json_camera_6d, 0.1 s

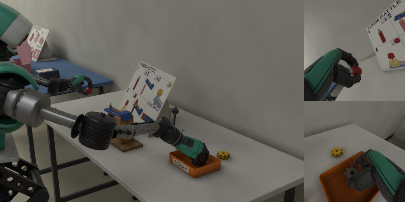R 179 218 1562, 24 64 73, 91 10 -39, 28, tips 15 17 124, 15 75 125, 6 45 63, -10 42 56, -22 42 51. L -326 -56 2067, 40 51 76, -40 84 -36, 24, tips 15 -27 124, 24 -66 126, 7 -67 125, -10 -43 56, -22 -42 51. Base. Camera 1484, -2 -95 -31
{"right": {"position": [0.179, 0.218, 1.562], "rotation": [0.325, -0.762, 0.560, 0.914, 0.101, -0.393], "gripper": 0.028, "thumb": [0.015, 0.017, 0.124], "index": [0.015, 0.075, 0.125], "middle": [0.006, 0.045, 0.063], "ring": [-0.010, 0.042, 0.056], "little": [-0.022, 0.042, 0.051]}, "left": {"position": [-0.326, -0.056, 2.067], "rotation": [0.825, 0.155, -0.543, -0.396, 0.845, -0.361], "gripper": 0.024, "thumb": [0.015, -0.027, 0.124], "index": [0.024, -0.066, 0.126], "middle": [0.007, -0.067, 0.125], "ring": [-0.010, -0.043, 0.056], "little": [-0.022, -0.042, 0.051]}, "base": [0.000, 0.000, 0.000]}

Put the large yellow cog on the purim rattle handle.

{"right": {"position": [0.178, 0.185, 1.552], "rotation": [0.324, -0.762, 0.561, 0.914, 0.100, -0.392], "gripper": 0.034, "thumb": [0.015, 0.013, 0.124], "index": [0.015, 0.080, 0.125], "middle": [0.006, 0.044, 0.072], "ring": [-0.010, 0.040, 0.063], "little": [-0.021, 0.040, 0.057]}, "left": {"position": [-0.326, -0.056, 2.067], "rotation": [0.825, 0.154, -0.543, -0.395, 0.845, -0.360], "gripper": 0.009, "thumb": [0.017, -0.047, 0.119], "index": [0.022, -0.055, 0.122], "middle": [0.006, -0.060, 0.122], "ring": [-0.011, -0.042, 0.056], "little": [-0.022, -0.042, 0.051]}, "base": [0.000, 0.000, 0.000]}
